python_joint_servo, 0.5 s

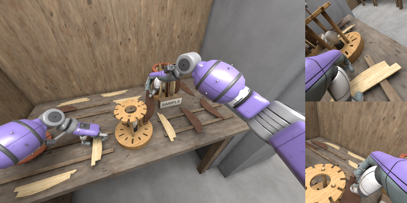R joints 87 29 -57 84 75 -62 21, 586 -10 238, -14 37 -92, 86 50 7, 1, tips 15 38 124, 24 55 125, 6 54 125, -10 42 56. L joints 57 55 -48 83 97 -63 -66, 469 261 31, 0 -1 -100, -26 97 -1, 33, tips 15 -14 110, 15 -80 110, 6 -44 74, -10 -40 66. Torso joints 478. Base. Camera 147 -4 558, 76 -4 -64, -5 -100 0
right.servo_j([1.512, 0.511, -0.996, 1.466, 1.309, -1.082, 0.372])
right.gripper.move(0.001)
right.move_thumb(0.015, 0.038, 0.124)
right.move_index(0.024, 0.055, 0.125)
right.move_middle(0.006, 0.054, 0.125)
right.move_ring(-0.010, 0.042, 0.056)
left.servo_j([0.987, 0.960, -0.843, 1.452, 1.700, -1.097, -1.158])
left.gripper.move(0.033)
left.move_thumb(0.015, -0.014, 0.110)
left.move_index(0.015, -0.080, 0.110)
left.move_middle(0.006, -0.044, 0.074)
left.move_ring(-0.010, -0.040, 0.066)
torso.move(0.478)
base.move(0.000, 0.000, 0.000)

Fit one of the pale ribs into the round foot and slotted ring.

right.servo_j([1.502, 0.507, -0.999, 1.462, 1.306, -1.076, 0.364])
right.gripper.move(0.000)
right.move_thumb(0.016, 0.051, 0.120)
right.move_index(0.022, 0.049, 0.123)
right.move_middle(0.006, 0.048, 0.122)
left.servo_j([0.980, 0.957, -0.844, 1.448, 1.697, -1.089, -1.165])
left.gripper.move(0.034)
left.move_thumb(0.015, -0.013, 0.109)
left.move_index(0.015, -0.081, 0.110)
left.move_middle(0.006, -0.043, 0.073)
left.move_ring(-0.010, -0.041, 0.065)
